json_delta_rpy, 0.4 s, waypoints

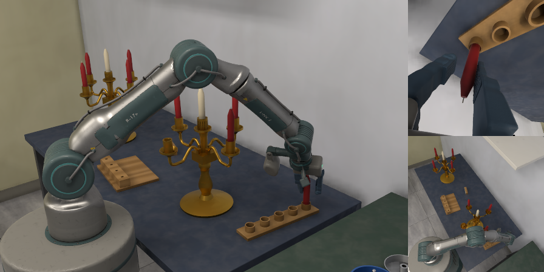R 695 -217 83, 41 23 -88, -50 86 0, 36. Base. Camera -385 -1073 841, 58 72 -39, 77 -64 -5

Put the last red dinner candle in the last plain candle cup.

{"arm": {"position": {"x": 0.7, "y": -1.6, "z": -0.6}, "grip": 0.00}}
